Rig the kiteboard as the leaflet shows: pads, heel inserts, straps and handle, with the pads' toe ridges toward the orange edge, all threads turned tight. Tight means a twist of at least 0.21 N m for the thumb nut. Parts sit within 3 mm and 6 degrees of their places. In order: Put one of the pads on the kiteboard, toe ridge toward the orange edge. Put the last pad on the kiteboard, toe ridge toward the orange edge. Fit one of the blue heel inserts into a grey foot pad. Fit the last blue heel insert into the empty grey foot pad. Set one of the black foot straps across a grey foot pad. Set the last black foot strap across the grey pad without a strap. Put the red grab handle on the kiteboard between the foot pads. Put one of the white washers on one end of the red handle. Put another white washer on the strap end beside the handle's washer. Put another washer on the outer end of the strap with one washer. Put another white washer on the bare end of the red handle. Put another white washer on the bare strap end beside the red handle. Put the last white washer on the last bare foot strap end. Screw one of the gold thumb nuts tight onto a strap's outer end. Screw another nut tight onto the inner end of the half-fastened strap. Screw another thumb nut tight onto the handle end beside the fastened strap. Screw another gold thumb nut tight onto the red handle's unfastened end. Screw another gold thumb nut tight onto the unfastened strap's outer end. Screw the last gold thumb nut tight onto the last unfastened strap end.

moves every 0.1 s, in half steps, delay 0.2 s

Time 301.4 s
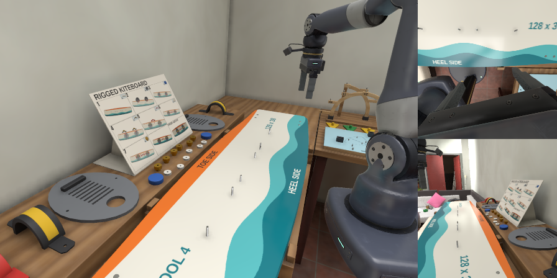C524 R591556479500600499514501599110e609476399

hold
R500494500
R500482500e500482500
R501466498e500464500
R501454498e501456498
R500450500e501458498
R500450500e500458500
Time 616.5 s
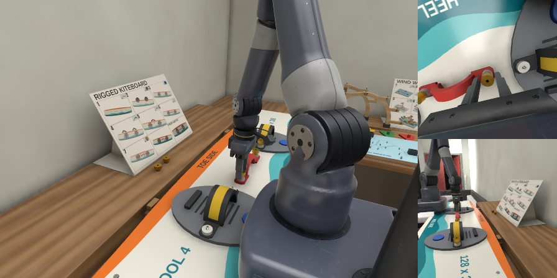C524 R529608422501600499465500406036e536468402

R500500500500384500500
R499498498500384500500
R500498500500384500500
R502500501500384500500
R500500500500380500500
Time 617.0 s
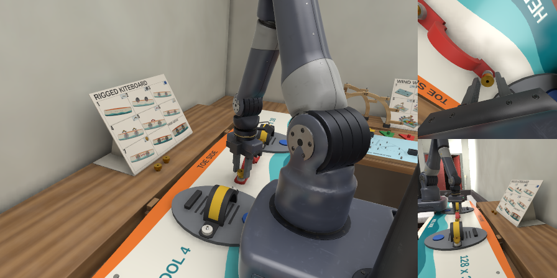C524 R529608422500600499569499427036e536468402

R501500498500380500500
R501500498500384500500
R500500500500384500500
R500500500500384500500
R500500500500382500500
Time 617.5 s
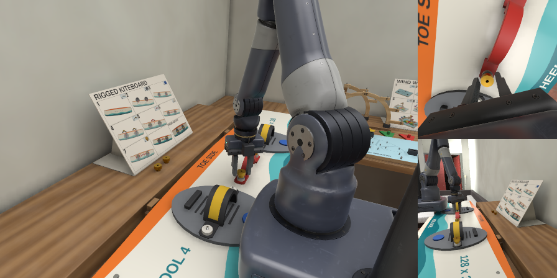C524 R529608422500600500592500538036e536468402

R500498500500382500500
R500498500500384500500
R500500500500382500500
R502500499500382500500
R502500499500384500500
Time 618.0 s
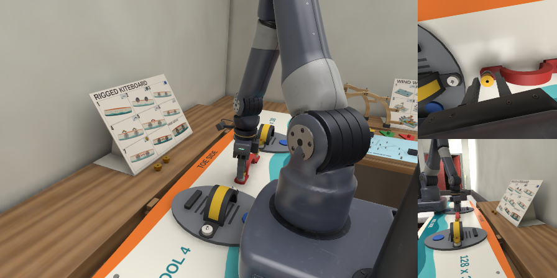C524 R529608422500600499507501600036e536468402

R500500500500384500500
R500500500500384500500
R500498500502384501494
R501498498502382501500
R501500498500392500500
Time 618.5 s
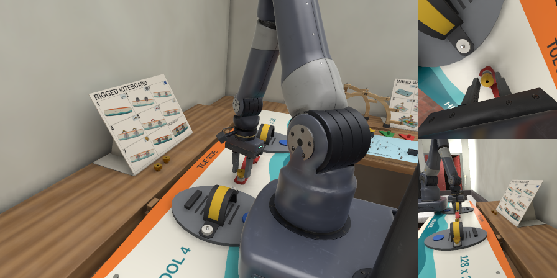C524 R529608422500600499421501561036e536468402

R500500500500432500500
R500500500500476500500
hold
hold
R500500500500550500485
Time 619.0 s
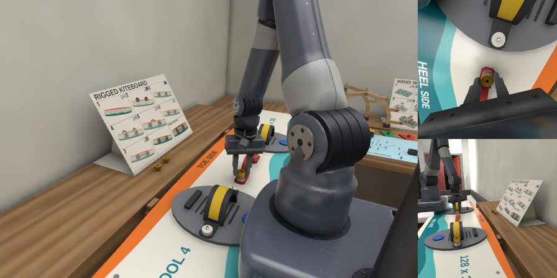C524 R529608422500600499400500490030e536468402

R502500501500598500500
R500500500500616500500
R500500500500618500500
R500500500500618500500
R500500500500618500500
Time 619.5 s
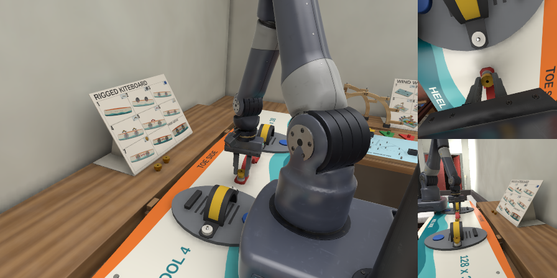C524 R529608422500600499417501555025e536468402

R502500501500616500500
R502500501500616500500
R502500501500616500500
R500500500500618500500
R500500500500616500500
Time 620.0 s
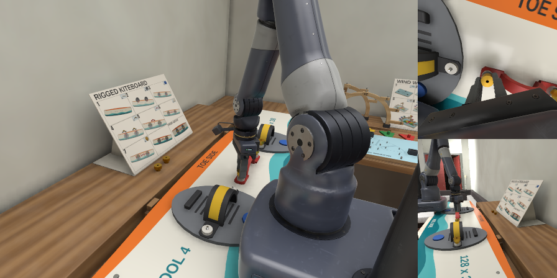C524 R529608422500600499501501600025e536468402

R500500500500616500500
R502500501500616500500
R502500501500616500500
R500500500500618500500
R500500500500616500500
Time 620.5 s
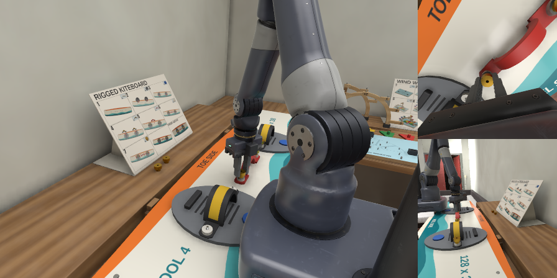C524 R529608422500600500594500534025e536468402

R500500500500616500500
R500500500500616500500
R500500500500616500500
R500500500500616500500
R500500500500616500500
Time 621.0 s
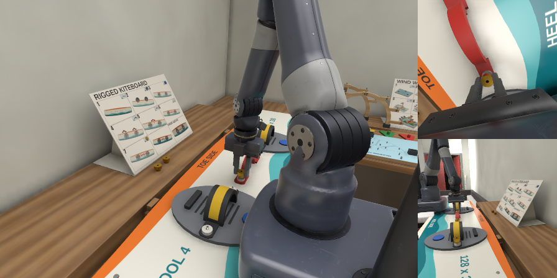C524 R529608422500600500580500440025e536468402

R500500500500616500500
R500500500500618500500
R500500500500618500500
R500500500500616500500
R500500500500602500511
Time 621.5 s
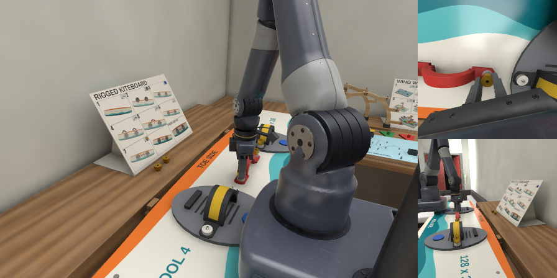C524 R529608422500600499482499402025e536468402

R500500500500522500500
R500500500500430500500
R500500500500390500500
R500500500500382500500
R500498500500384500500
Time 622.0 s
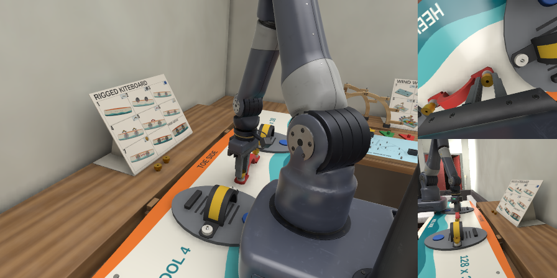C524 R529608422500600499456500410031e536468402

R502498499500384500500
R502500499500382500500
R500500500500384500500
R500500500500380500500
R500500500500384500500
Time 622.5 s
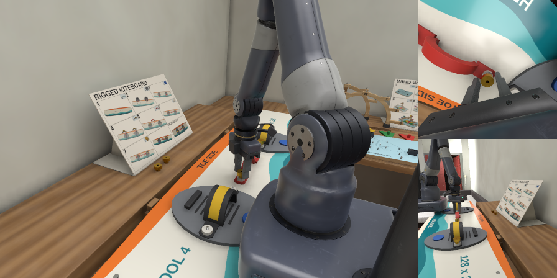C524 R529608422500600500550500413036e536468402

R501500498500384500500
R501498498500382500500
R500498500500382500500
R500500500500382500500
R500500500501384498500
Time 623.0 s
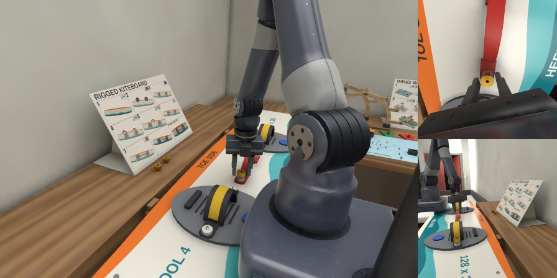C524 R529608422500600500600500506036e536468402

R500500500501382498500
R501500498500384500500
R502500499500382500500
R502498501500382500500
R500498500500384500500
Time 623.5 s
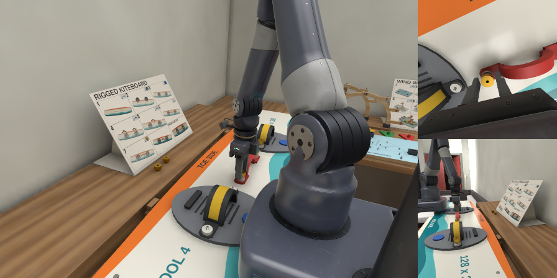C524 R529608422500600500539500592036e536468402

R500500500500384500500
R500500500500380500500
R500500500500382500500
R500500500500382500494
R501500498500382500500
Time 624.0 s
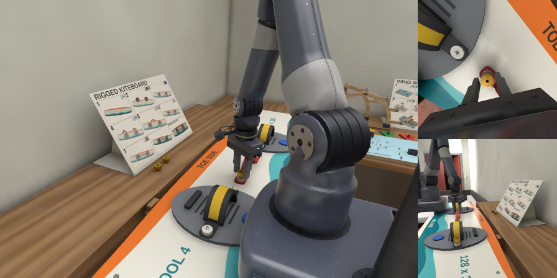C524 R529608422500600499436500577036e536468402

R501498498500392500500
R500498500500434500500
R500500500500476500500
hold
hold
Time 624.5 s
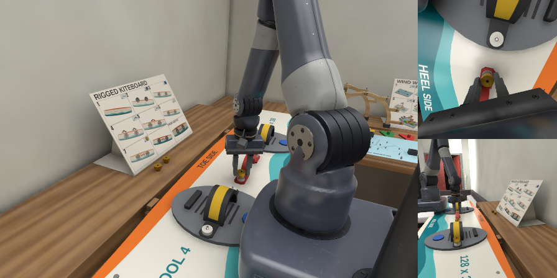C524 R529608422500600499400500493030e536468402

hold
hold
R500500500500548500485
R500500500500598500500
R500500500500616500500
R500500500500616500500
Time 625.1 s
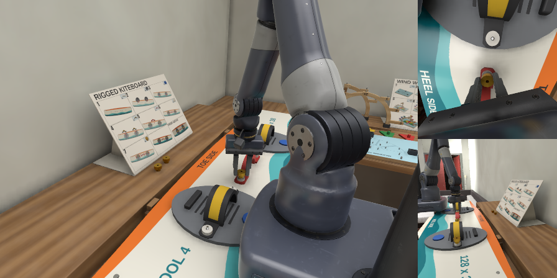C524 R529608422500600499401500516027e536468402

R500500500500618500500
R500500500500620500500
R500500500500616500500
R502500501500616500500
R502500501500616500500
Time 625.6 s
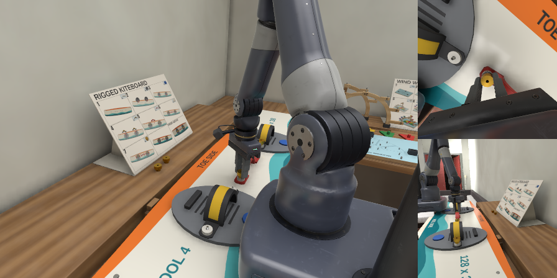C524 R529608422500600499469501595027e536468402

R502500501500620500500
R500500500500620500500
R500500500500616500500
R500500500500616500500
R502500501500616500500
